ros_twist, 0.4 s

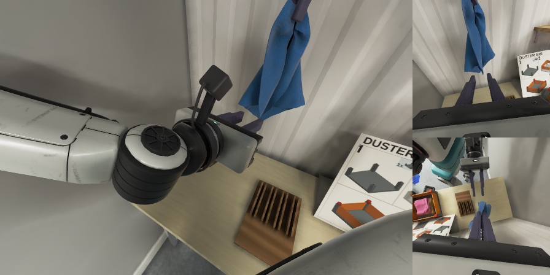R 430 -317 537, -7 26 -96, 96 26 0, 3. L 380 -225 354, 46 -80 -38, -86 -50 1, 35. Base. Head -22 44. Camera 146 -31 584, 67 -27 -70, -38 -93 0

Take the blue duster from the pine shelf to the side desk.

right_twist: {linear: {x: 0.000, y: 0.000, z: 0.000}, angular: {x: 0.00, y: 0.00, z: 0.00}}
right_gripper: {position: 0.002}
left_twist: {linear: {x: 0.038, y: -0.076, z: 0.009}, angular: {x: -0.07, y: -0.03, z: -0.09}}
left_gripper: {position: 0.035}
cmd_vel: {linear: {x: 0.000, y: 0.000}, angular: {z: 0.000}}
head: {pan: 0.00, tilt: 0.00}
